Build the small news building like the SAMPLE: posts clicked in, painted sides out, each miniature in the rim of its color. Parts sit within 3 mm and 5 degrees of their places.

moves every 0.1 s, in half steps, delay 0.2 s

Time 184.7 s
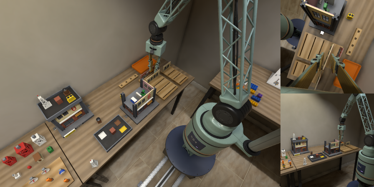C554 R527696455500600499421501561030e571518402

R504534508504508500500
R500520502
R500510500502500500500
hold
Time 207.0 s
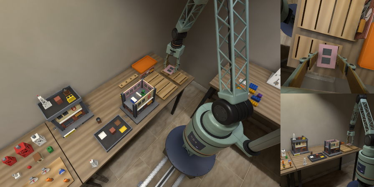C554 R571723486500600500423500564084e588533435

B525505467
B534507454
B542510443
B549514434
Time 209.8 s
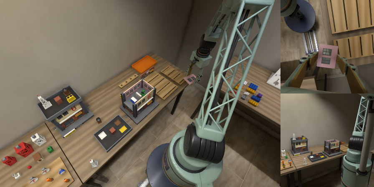C554 R606715451501600499447502585084e590531392

R478546518502478504500
R492538508
R498524502504496502500
R500512498
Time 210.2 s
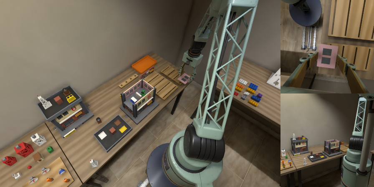C554 R599723456501600499430501572084e588537400

hold
R500500500
hold
hold
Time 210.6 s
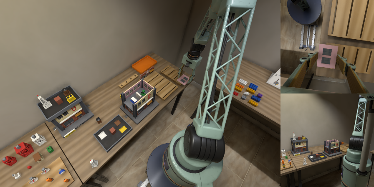C554 R599726457500600500430500571084e589538400

hold
R500502500
R500506500
R500510500
R500510500
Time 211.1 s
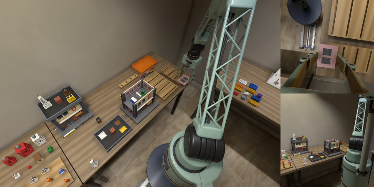C554 R599726457500600500430500571084e589538400

R500508500
R500500500
hold
hold
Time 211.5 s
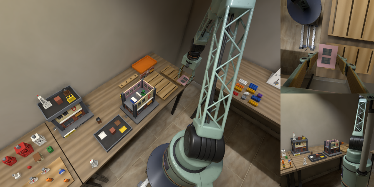C554 R599727457500600500430500571084e589539401

hold
hold
hold
R500500500500500500516
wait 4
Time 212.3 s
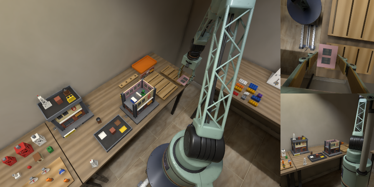C554 R599727457500600500430500571099e589539401

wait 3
R500486500
R500468500500500500460
R502436498500502500460
R504412496500506500460
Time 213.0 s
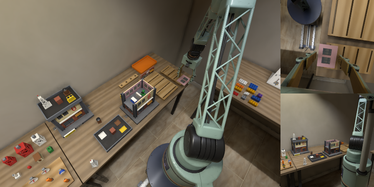C554 R599724457500600500430500571100e588537399

R514390486500510500460
R522386476498512500460
R535394465498514500460
R543408459498514500461
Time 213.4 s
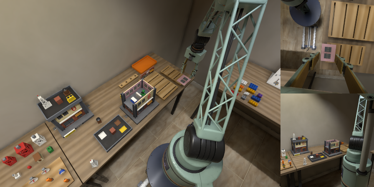C554 R601703454500600501434499575057e587525383

R545430457498512500500
R541450461496510500500
R533472467496506500500
R527488473498506500500
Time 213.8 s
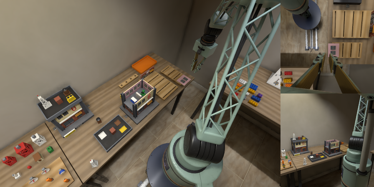C554 R610688446500600501441499581018e589516368

R520512482500512502500
R514528488504522508500
R506536494508534516500
R502530496512544520500
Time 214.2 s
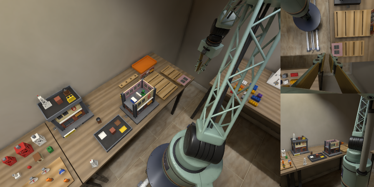C554 R614689441497600502449496586018e593515366

R500524498512550524500
R500522500511552526500
R502520500511550526500
R500520500509550528500
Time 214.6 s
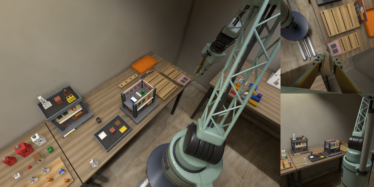C554 R614694441484598513482484597018e600517365

R502518500509548532500
R500518500507548534500
R502518500505548534500
R500520500503546536500
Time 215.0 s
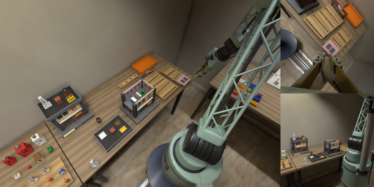C554 R614698441471592527521479595018e610519366

R502518500501544538500
R500518500499542540500
R500518500499542540500
R500518500497540542500
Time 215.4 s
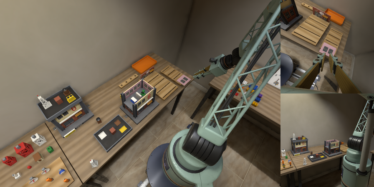C554 R614702441459582539555488583018e622525369

R500518500497538544500
R502520500495536546500
R502520498493536548500
R500520498491534548500
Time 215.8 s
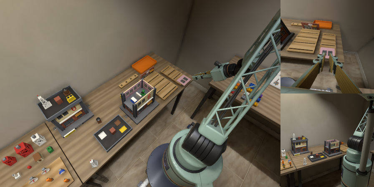C554 R614706441448569550576511564018e636534373

R498518498491530548500
R500520500491528550500
R502520500489526552500
R500520498489524552500
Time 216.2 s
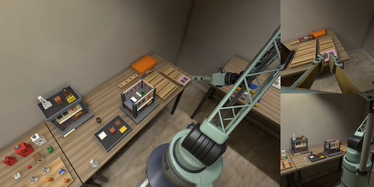C554 R615710441440554559580542543018e652548378

R500518498487522552500
R500520500487520554500
R500520500487518554500
R500520498487516556500
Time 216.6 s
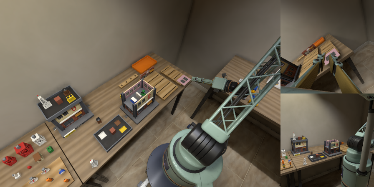C554 R615714441433537565564572525018e667565383

R500520498485514556500
R502522500485512556500
R500524500485508554500
R500528500487506550500
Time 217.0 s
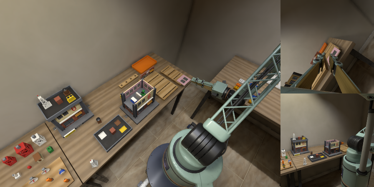C554 R615718441430517569533594510018e680586387

R498532500489506542500
R496536502491506532500
R494542504496504518500
R494546506
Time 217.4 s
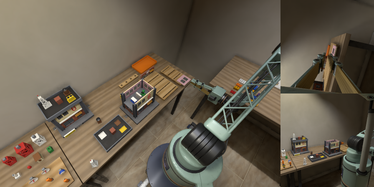C554 R614724441430502571503600501018e688606392

R496538506500500502500
R496524504
R498512502
hold
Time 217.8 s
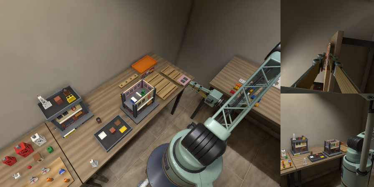C554 R614732442430499571499600501018e689617395

hold
hold
hold
hold
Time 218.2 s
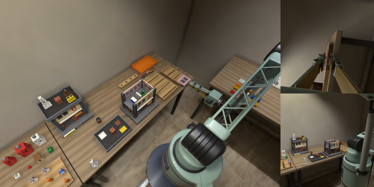C554 R613732442430500571500600500018e689617395

hold
R492500508498500498500
R484498516496500496500
R473498525
R471498527
R475502526
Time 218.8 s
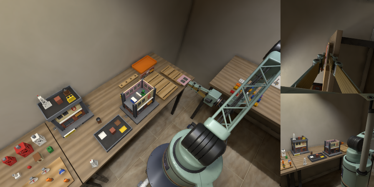C554 R611732444430502571501600499018e685614399

R486500516
R492502508
hold
hold
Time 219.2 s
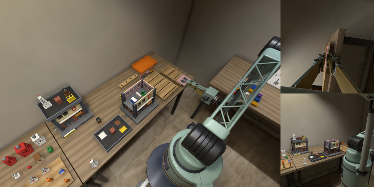C554 R607732448430502571502600498017e681614403

R500502500500500500482
hold
hold
R500500500
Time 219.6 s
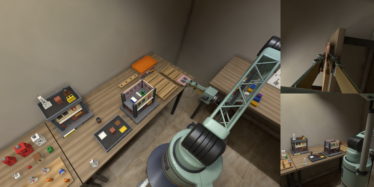C554 R607732448430502571502600498011e681614403

hold
hold
R500500500
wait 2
R502488500
R502476498
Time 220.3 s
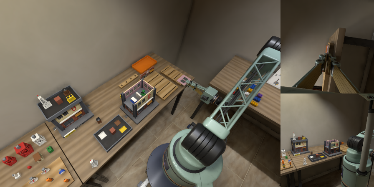C554 R607732449430502571502600498005e681614403

R504458496
R504448494500500498500
R506444494504498490500
R504450494506496480500
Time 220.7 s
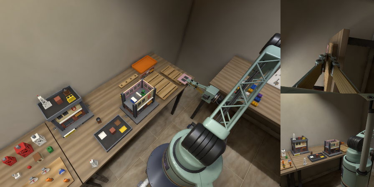C554 R608725448430503572503600498005e680605400

R504456496511492466500
R504462496513490452500
R504468496515488446500
R504474496515488444500
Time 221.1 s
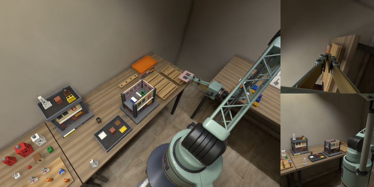C554 R608715447429514569525597506005e674586394

R504478496515486444500
R502478496513484444500
R504478496513482444500
R504478496511480446500
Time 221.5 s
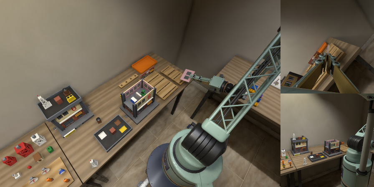C554 R609710446432534566559578520005e663564387

R504478496511476446500
R502478498511474448500
R504480496509472448500
R504478496509472450500
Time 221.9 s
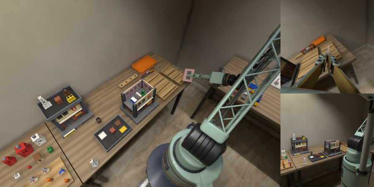C554 R610706445439553559578549538005e648546380

R502478496507468450500
R502478496507466452500
R502480496505464452500
R504478496503462454500
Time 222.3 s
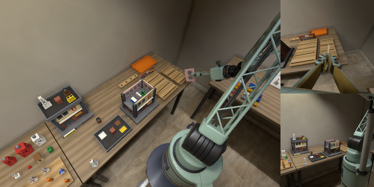C554 R611702444447569550579518559005e632532372

R504478498501462456500
R506480496501460458500
R504480496501458460500
R504478496499456462500
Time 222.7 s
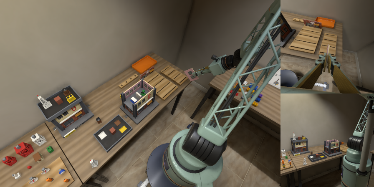C554 R612697443459583539561493579005e617522366

R502478496495454462500
R502478496495454464500
R502480496493452466500
R504480496491452468500
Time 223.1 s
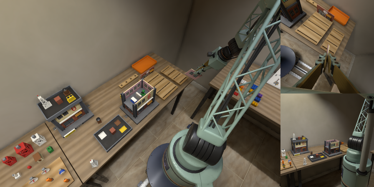C554 R613693443472592526529482594005e606517362

R504480496489450470500
R504478494487450472500
R502478494485450472500
R500476494485452474500
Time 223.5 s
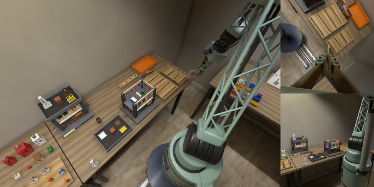C554 R614688442486598512490486599005e597514362

R496468492486458478500
R488460488490466486500
R472458481494478492500
R454460475496486498500
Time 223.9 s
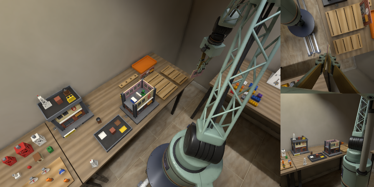C554 R613681440499600501460498592005e589512360

R431466467498484500500
R417472460498478502500
R417480458498476502500
R421486460498474504500
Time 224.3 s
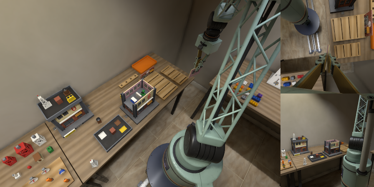C554 R600674434502600501448500585005e581507350

R411486458498464504500
R399486452498452504500
R389482446498446504500
R385484444496444506500
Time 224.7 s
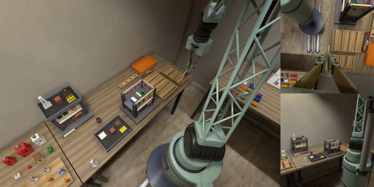C554 R582670425503600501428501569005e573504340

R383484442496444506500
R383484444496442506500
R383482442496442506500
R383482442496442508500
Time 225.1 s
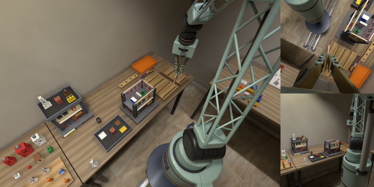C554 R558667414503600502406503535005e565501328

R383484442494444508500
R385484444494446508500
R389486448494446506500
R391484448496446506500
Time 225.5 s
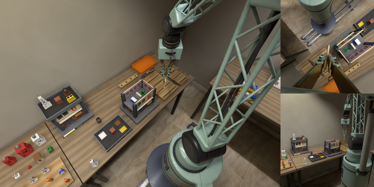C554 R534663402503600502400503495005e561499319

R393484448496448508500
R395484448494450508500
R403488452494454508500
R413490458494460506500
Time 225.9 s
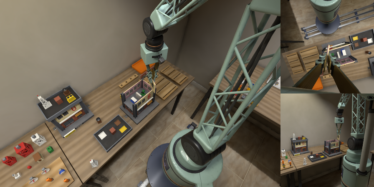C554 R513660392503600502409503459005e557499314

R417490458496468506500
R413492458496474506500
R413500458496478504500
R417510460496482504500
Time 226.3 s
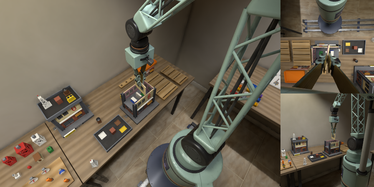C554 R495657383502600502421503438005e553499312

R435524469496488504500
R454534479496492506500
R476536490
R490528496
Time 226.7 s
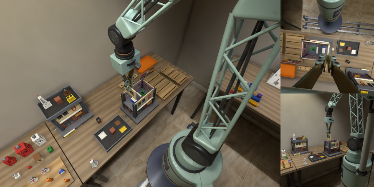C554 R481661377502600501428502430005e546500315

R498516500
hold
hold
hold
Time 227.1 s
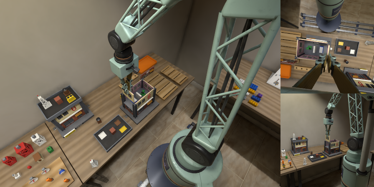C554 R480665376500600500429500430005e544501317

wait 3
R500502500
R500506500
R500508498
R500510498
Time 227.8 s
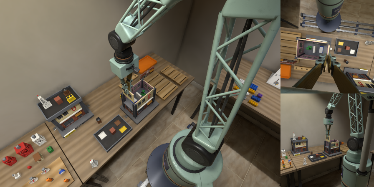C554 R480666376500600500428500430005e544501318

R500510500
R500510500
R500510500
R500510500
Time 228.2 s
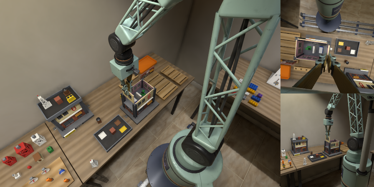C554 R480668376500600500428500430005e542501319

R500508500
R500504500
hold
hold
